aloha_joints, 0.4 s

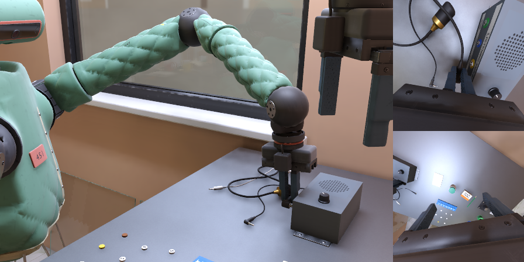R joints -14 127 25 92 125 -95 16, 683 -565 1239, 0 0 -100, 0 -100 0, 110. L joints 117 6 -114 90 114 -67 126, 750 -203 951, 8 -6 -100, 76 -64 10, 12. Torso joints 524. Camera 471 -983 1361, 8 95 -30, 100 -8 0
[2.042, 0.107, -1.982, 1.577, 1.992, -1.168, 2.192, 0.11, -0.251, 2.211, 0.437, 1.599, 2.189, -1.653, 0.279, 1.00, 0.524]

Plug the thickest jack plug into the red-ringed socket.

[2.042, 0.106, -1.981, 1.575, 1.993, -1.170, 2.190, 0.25, -0.250, 2.211, 0.437, 1.599, 2.189, -1.653, 0.279, 1.00, 0.524]
